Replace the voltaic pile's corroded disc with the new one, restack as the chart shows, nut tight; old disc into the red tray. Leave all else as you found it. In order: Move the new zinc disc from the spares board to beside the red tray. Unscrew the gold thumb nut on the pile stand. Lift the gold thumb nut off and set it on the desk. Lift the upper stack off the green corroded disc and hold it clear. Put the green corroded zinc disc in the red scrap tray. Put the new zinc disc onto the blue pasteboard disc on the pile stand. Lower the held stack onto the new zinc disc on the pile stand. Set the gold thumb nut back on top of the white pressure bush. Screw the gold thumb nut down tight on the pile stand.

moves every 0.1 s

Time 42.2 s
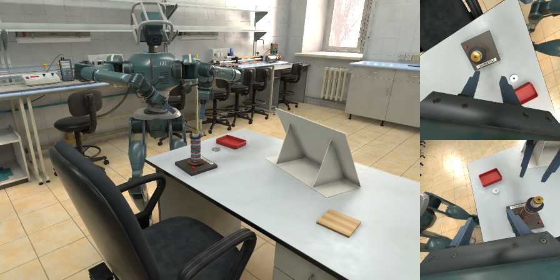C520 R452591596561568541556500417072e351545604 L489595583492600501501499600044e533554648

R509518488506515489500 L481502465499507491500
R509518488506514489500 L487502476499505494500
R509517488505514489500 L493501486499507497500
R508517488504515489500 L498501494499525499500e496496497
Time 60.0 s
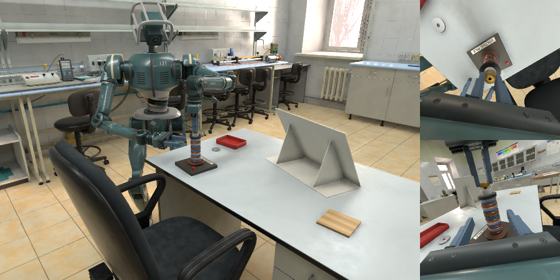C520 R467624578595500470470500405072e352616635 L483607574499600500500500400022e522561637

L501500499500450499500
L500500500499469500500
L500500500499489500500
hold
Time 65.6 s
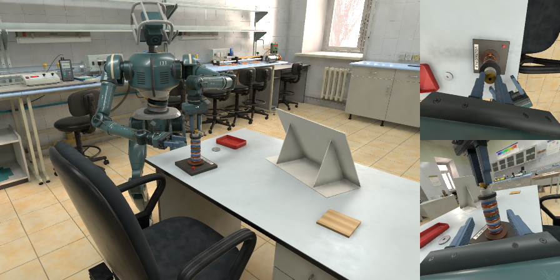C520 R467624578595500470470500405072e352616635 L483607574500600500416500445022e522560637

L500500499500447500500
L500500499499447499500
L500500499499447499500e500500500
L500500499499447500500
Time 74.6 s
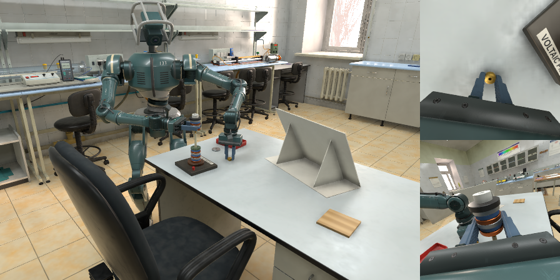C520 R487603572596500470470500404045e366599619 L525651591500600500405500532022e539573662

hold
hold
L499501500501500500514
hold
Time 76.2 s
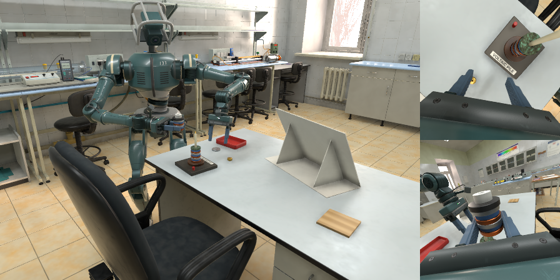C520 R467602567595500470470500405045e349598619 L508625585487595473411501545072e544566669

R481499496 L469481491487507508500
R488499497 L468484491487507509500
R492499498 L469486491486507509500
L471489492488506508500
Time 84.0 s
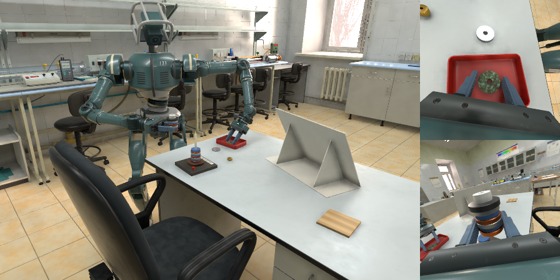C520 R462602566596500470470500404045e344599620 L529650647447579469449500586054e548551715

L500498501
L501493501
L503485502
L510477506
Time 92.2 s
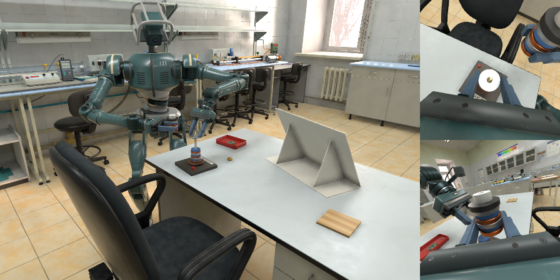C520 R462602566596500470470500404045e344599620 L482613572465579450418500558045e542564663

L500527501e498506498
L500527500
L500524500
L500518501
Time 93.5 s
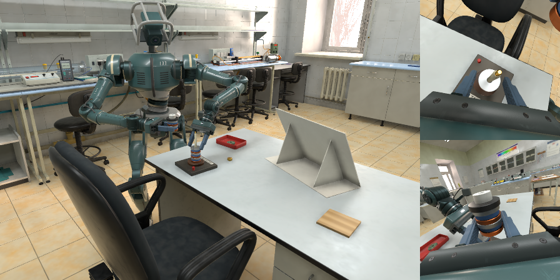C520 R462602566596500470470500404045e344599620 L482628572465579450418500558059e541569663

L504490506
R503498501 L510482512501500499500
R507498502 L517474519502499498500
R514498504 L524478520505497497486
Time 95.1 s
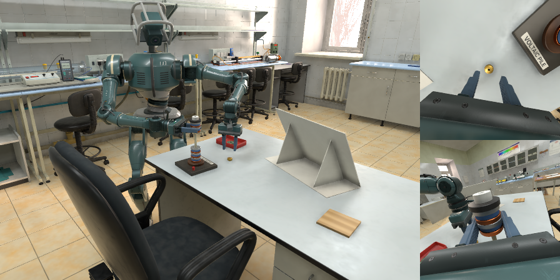C520 R487606572596500470470500404045e367601620 L525638591499600499405500533045e542564663

R500508501 L503502501501499499500
R500508500
R500507500
R500504500
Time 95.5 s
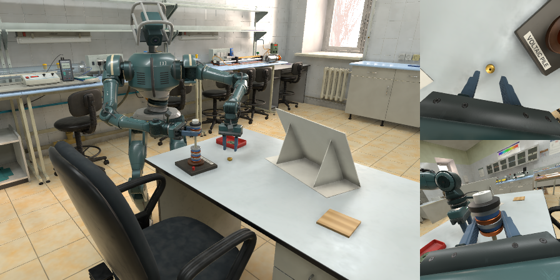C520 R487610572596500470470500404045e368605623 L525639591500600500405500532045e541565662

R500500500
hold
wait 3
R499498501
hold
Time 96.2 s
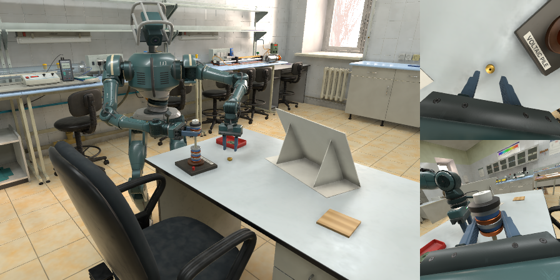C520 R487610572596500470470500404045e368605623 L525639591500600500405500532045e541565662

hold
hold
R500505500 L500506500500500500493
R500512500 L500513500
R500519500e508511512 L500520500
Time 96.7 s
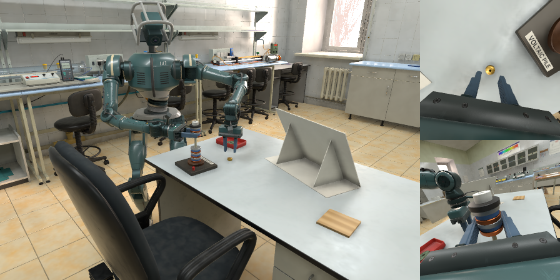C520 R487613572596500471471500404045e369607625 L525642591500600500405500532038e541566662

R500522500e510511514 L499522500
R500523500e511511515 L499520500
R500521500500501500500e511509513 L500514500
R500516500e508506509 L500508500
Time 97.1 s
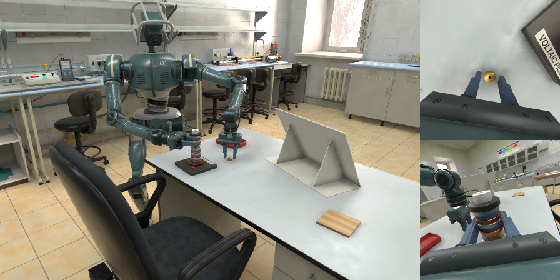C520 R487623572595500470470500405045e374611632 L525650591500600500405500532038e540569660

R500510501e506504506 L500503500500500500462
Re503502503 L499501500
hold
L500501500
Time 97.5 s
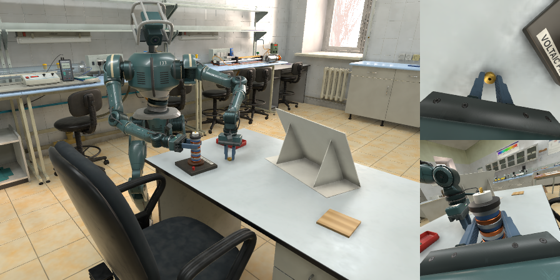C520 R487625572595500470470500405045e376612633 L525651591500600500405500532023e539569660

hold
hold
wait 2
R500502500500500500521 L500493500
L499483500500499500500
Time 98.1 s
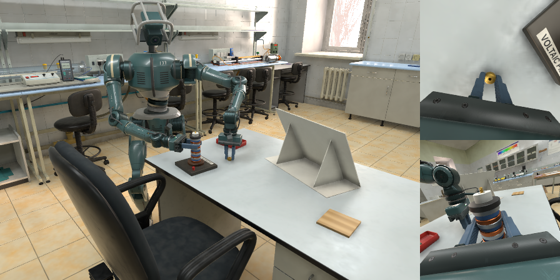C520 R487625572595500470470500405051e376612634 L525650591500600500405500532022e539569660

L496469498500495500500
R499499500 L491461496500491500500
R495500501 L487460495500487500500e501483496
R490500503 L484462494500484500500
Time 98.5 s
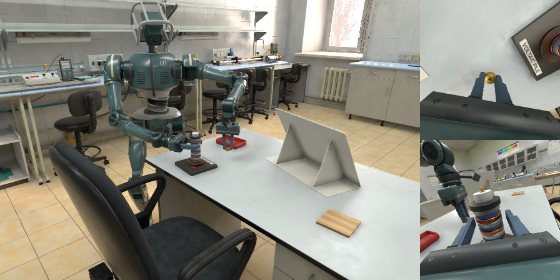C520 R486625573595500470470500405066e375613634 L521635590500600500402500519022e541563661

R482500506 L482463493500483500500
R473500508500500500540 L482464492500482500500
R463500511500500500540 L483463492500482500500
R457500514500499500538 L482464493500483500500
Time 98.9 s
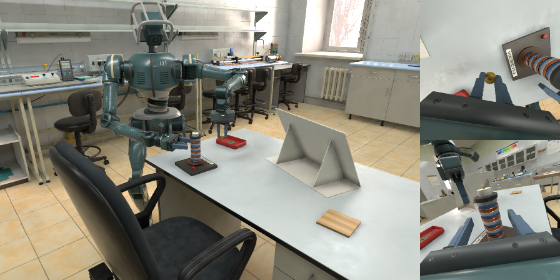C520 R475626576595500470470500405081e361616635 L514618586500600500400500492022e539558657

R458500513 L481466493500483500500
R464500512 L480469491500482500500
R475500508 L476476489500482500500
R486500504 L471484488500483500500e486492481
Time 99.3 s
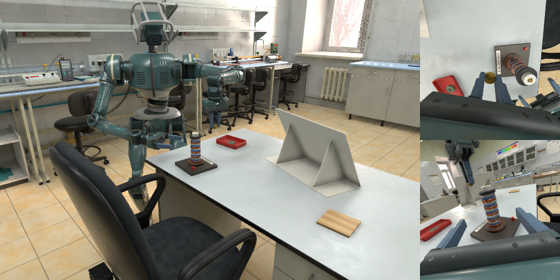C520 R459625581595501470470500405110e344617639 L504605583500600500406500465022e535554651

R494500502e493499501 L468491486500483500500e483493479
L466496485499483500500e481497478
L466500486499484500500e480499479
L469500488500486500500
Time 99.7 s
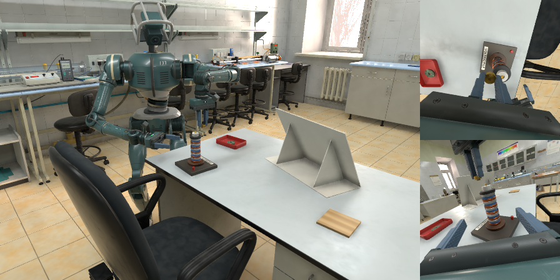C520 R457625582595500470470500405110e343616639 L489602576500600500418500443022e527552641

R500500500 L479500491500490500500
L488499495499494501500
L495500498
hold
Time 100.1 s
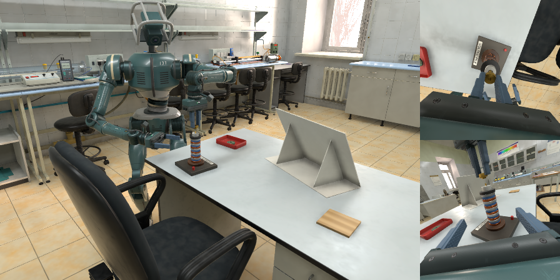C520 R457625582595500470470500405110e343616639 L483602574500600500425499434022e523552638

hold
hold
hold
L500503500
L499507500501500499500
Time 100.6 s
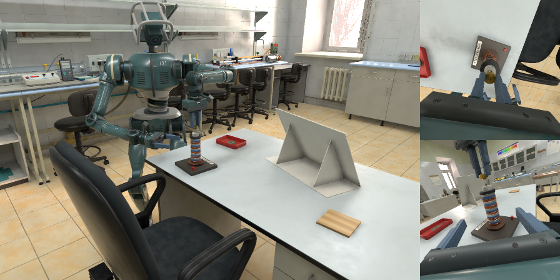C520 R457625582595500470470500405110e343616639 L483603574500600500425500434022e523553638

L499508500
L500507500
L500506500
L500505500
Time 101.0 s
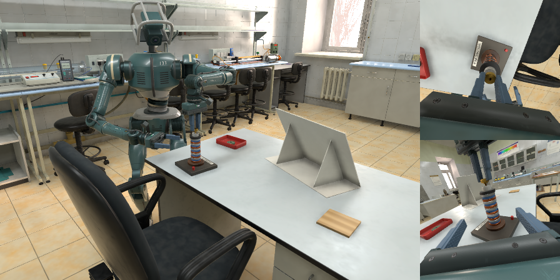C520 R457625582595500470470500405110e343616639 L483606574501600500425501434022e522554637

hold
hold
hold
L499501500500523501500
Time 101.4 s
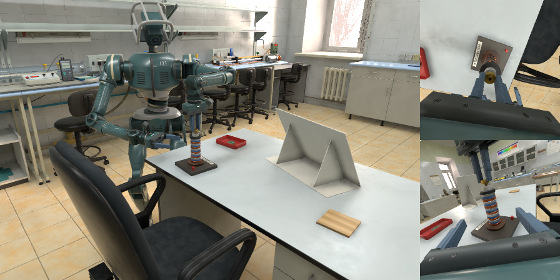C520 R457625582595500470470500405110e343616639 L483607574501600500422501438022e522554637

L499501500500546501500
L499501500501555500500e500498500
L499501500501555500500
L499501500501555501500
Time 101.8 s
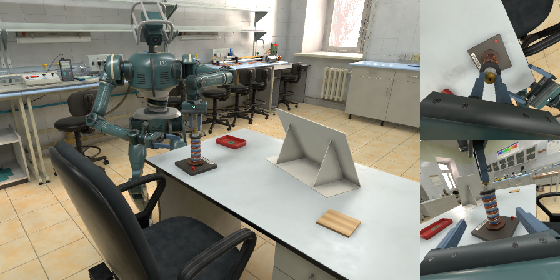C520 R457625582595500470470500405110e343616639 L483607574500600500401501515022e523554637

L499501500501555500500
L499501500501555500500e500497499
L499501500501555500500
L499501500501555500500
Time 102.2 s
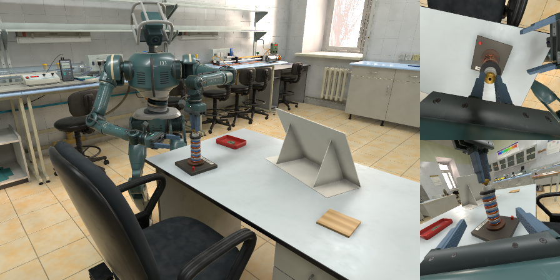C520 R457625582595500470470500405110e343616639 L483607574500600499445501583022e523554637

L499501500501555500500
L499501500501555500500
L499501500501554500500e499498498
L499501500501555500500
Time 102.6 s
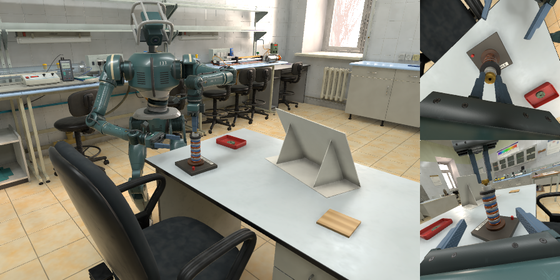C520 R457625582595500470470500405110e343616639 L483607574500600499515501599022e523554638

L499501500502555500500
L499501500502555500500
L499501500501555500500e499498498
L499501500501554500500
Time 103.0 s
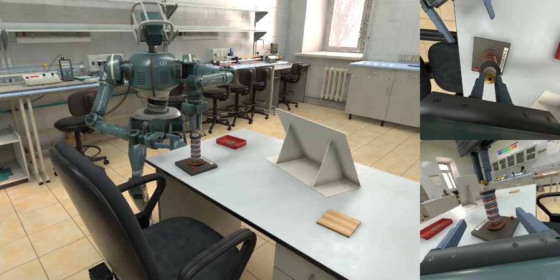C520 R457625582595500470470500405110e343616639 L483607574500600500589500546022e523554637

L499501500501554500500
L499501500501555500500
L499501500501551500500e500498499
L499501500501531500500
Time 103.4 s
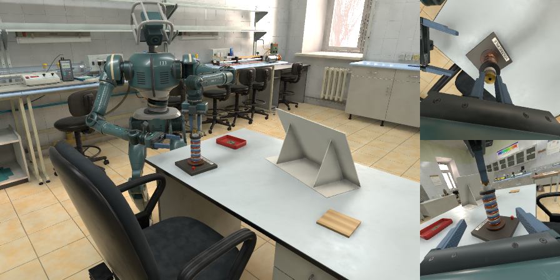C520 R457625582595500470470500405110e343616639 L483607574500600500596500472022e523554637

L499501500501511500500
hold
hold
L499501500500496500511
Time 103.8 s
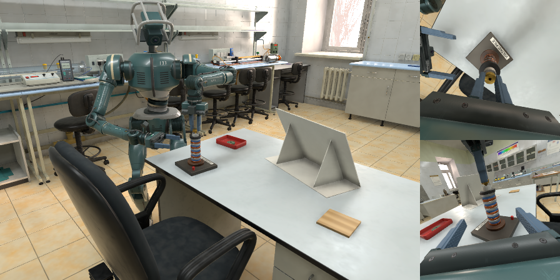C520 R457625582595500470470500405110e343616639 L483607574500600500594500467022e523553637

L499501500500490500500
L499501500500473500500
L500500500500455500500
L500499500500446500500e500499500
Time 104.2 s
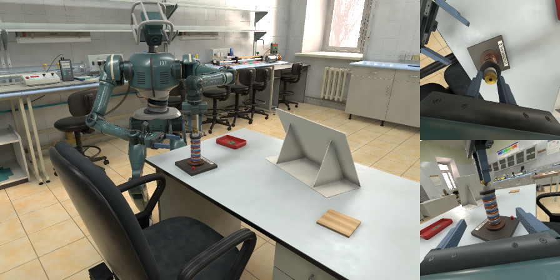C520 R457625582595500470470500405110e343616639 L483607574500600500598500517033e522554637

L500500500499445500500
L500500500499445499500
L500500500500446500500e500499499
L500500500500446500500
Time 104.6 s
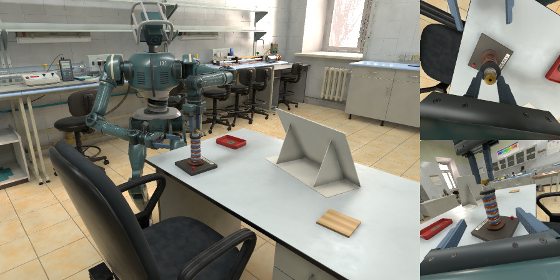C520 R457625582595500470470500405110e343616639 L482607574500600500553500585033e522554637

L500500500499445500500
L500500500499445500500
L500500500500446500500e501497500
L500500500500446500500
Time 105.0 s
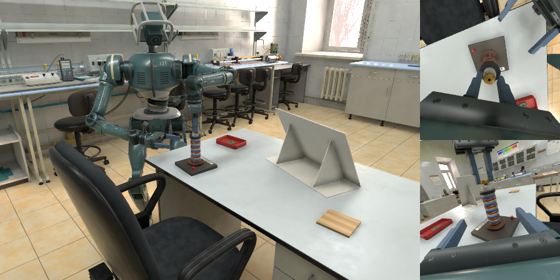C520 R457625582595500470470500405110e342616639 L482607574500600500473500596033e523554637

L500499500500445500500
L500500500500445500500
L500500500499445499500
L500500500499446499500e500497499
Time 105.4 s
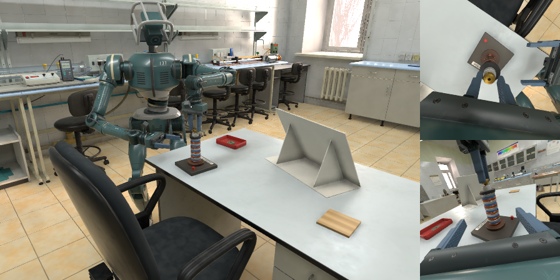C520 R457625582595500470470500405110e343616639 L482607574501600500410501544033e522555637

L500500500500446500500
L500500500499445501500
L500501500499445500500
L500500500500445500500e500499500
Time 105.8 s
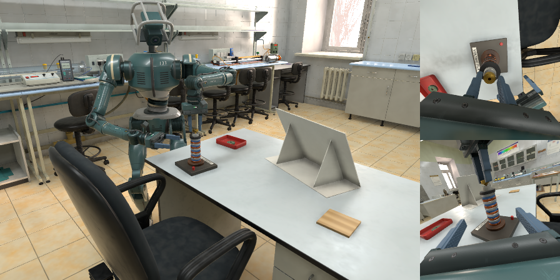C520 R457625582595500470470500405110e343616639 L483607574500600500408500462033e523555637

L500500500500446500500
L500500500499446500500
L500500500499445500500e501501501
L500500500499445500500
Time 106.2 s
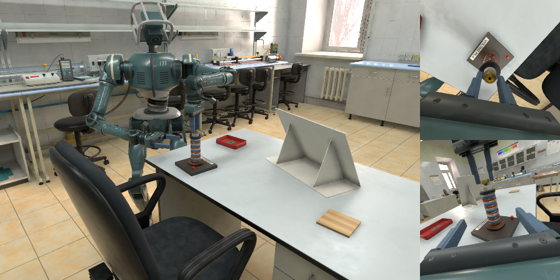C520 R457625582595500470470500405110e343616639 L483607574500600500466500406033e523555637

L500500500500446500500e501498501
L500500500500446500500
L500500500499449500467
L500500500499470500500
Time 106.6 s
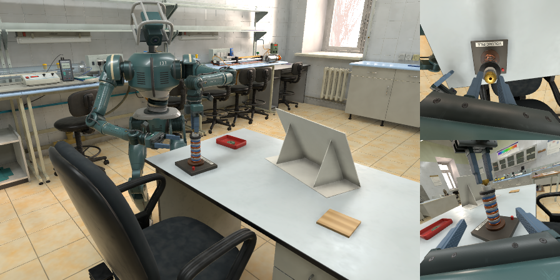C520 R457625582595500470470500405110e343616639 L483607574500600500540500409027e523555637

L500500500500495500500
L500500501501523500500
L500500501501545500500e500499500
L500500501501553500500
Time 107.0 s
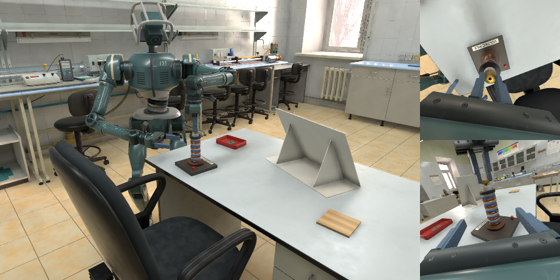C520 R457625582595500470470500405110e343616639 L483607574500600500498500400022e523555637

L500500500501554500500
L500500500501554500500e499496498
L500500500501555500500
L500500500501555499500
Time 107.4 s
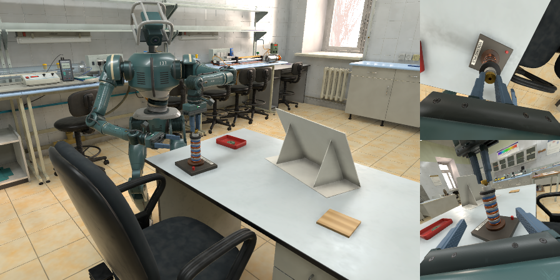C520 R457625582595500470470500405110e343616639 L483607574500600499425499434022e523554638

L500500500501554499500
L499500500501555499500
L499500500501555500500e499499499
L499500499501555500500
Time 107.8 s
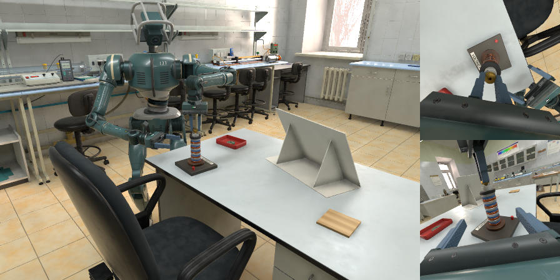C520 R457625582595500470470500405110e343616639 L483607574500600500401500512022e523555638

L499500499501554500500
L499500499501555500500e499497499
L498500500501555500500
L498500500500555500500
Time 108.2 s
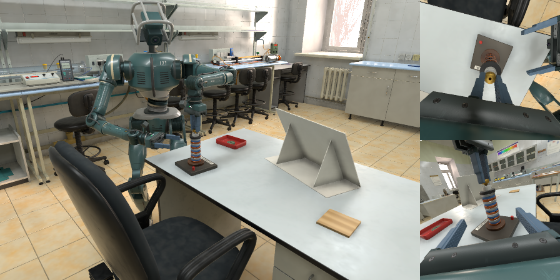C520 R457625582595500470470500405110e343616639 L483607574500600500442500582022e523554637

L498500500501555500500
L498500500501554500500e500497499
L498500500501555500500
L498500500501555501500
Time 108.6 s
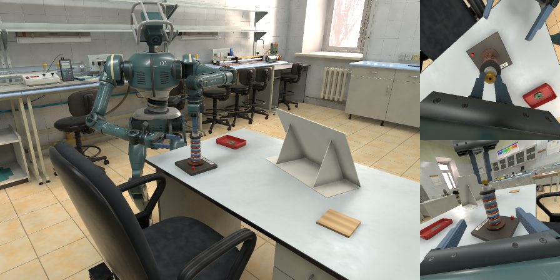C520 R457625582595500470470500405110e343616639 L483607574501600500522500598022e523554637

L498500501501555501500
L498500501501555500500
L498500501501555500500e500497499
L498500501502555500500
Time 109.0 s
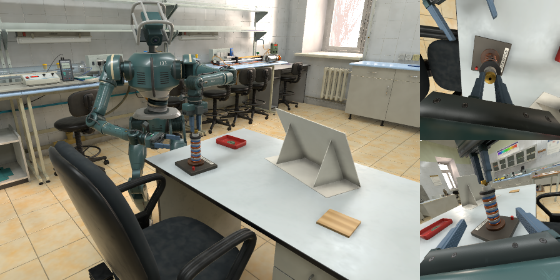C520 R457625582595500470470500405110e343616639 L483607573500600499587500549022e523554638

L498500501502555500500
L498500501501555500500
L498500501501551500500
L499500501501531500500e499497498
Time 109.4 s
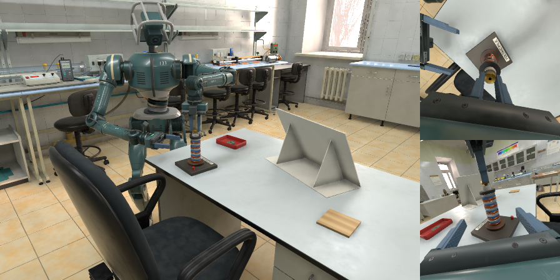C520 R457625582595500470470500405110e343616639 L483607573500600500597500475022e523555637

hold
L499500501501502500500
hold
hold
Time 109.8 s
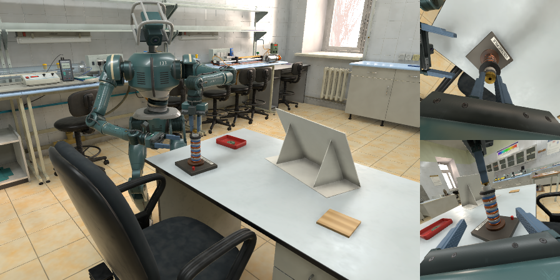C520 R457625582595500470470500405110e343616639 L483607573500600500596500471022e523554637

L499500501500496500511
L499500501500490500500
L499500501500473500500
L500500500500455500500
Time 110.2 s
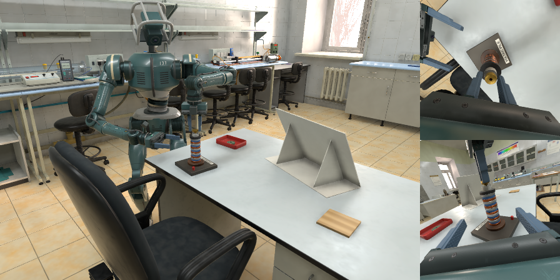C520 R457625582595500470470500405110e343616639 L482607574500600500600500500033e523554637

L500500500500447500500e499499498
L500500500500445500500
L500500500500445500500
L501500500500446500500e501498500
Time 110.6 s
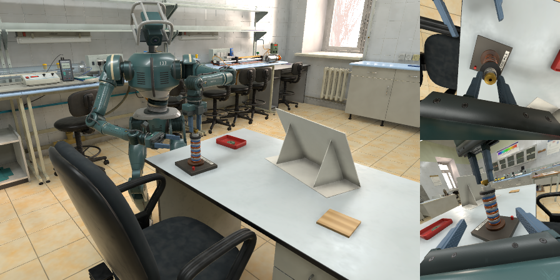C520 R457625582595500470470500405110e342616639 L482608574500600500567500575033e523554637

L500500500499446499500
L500500500499445499500
L500500500500446500500
L500500500500446500500
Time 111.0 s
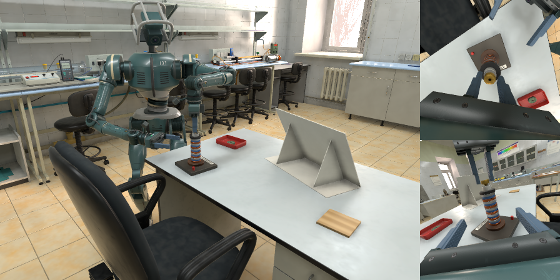C520 R457625582595500470470500405110e343616639 L483607574500600500490500599033e522554637

L500500500499445500500e500498499
L500500501499445500500
L500500500499445500500
L500500500500446500500
